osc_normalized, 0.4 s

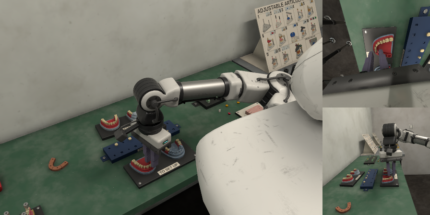R 569 151 47, 0 1 -100, 92 39 0, 16. Base. Camera -19 338 689, 75 -28 -60, -36 -93 -1

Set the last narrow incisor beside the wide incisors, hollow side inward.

[0.139, -0.123, 0.078, 0.001, -0.001, -0.084, 0.71, 0.000, 0.000, 0.000]
